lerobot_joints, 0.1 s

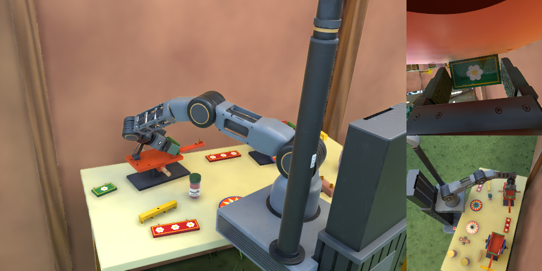R joints -20 71 51 -49 87 -51, 626 62 878, -3 -81 -58, 100 -5 1, 79. Torso joints 507. Base. Camera -498 811 1585, 70 -57 -44, -62 -79 4
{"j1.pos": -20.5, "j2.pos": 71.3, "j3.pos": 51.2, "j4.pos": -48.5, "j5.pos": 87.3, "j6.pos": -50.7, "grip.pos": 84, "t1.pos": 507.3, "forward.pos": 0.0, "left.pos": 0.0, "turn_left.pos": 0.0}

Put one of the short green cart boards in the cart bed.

{"j1.pos": -20.4, "j2.pos": 71.2, "j3.pos": 51.6, "j4.pos": -48.4, "j5.pos": 86.8, "j6.pos": -50.4, "grip.pos": 98, "t1.pos": 507.2, "forward.pos": 0.0, "left.pos": 0.0, "turn_left.pos": 0.0}
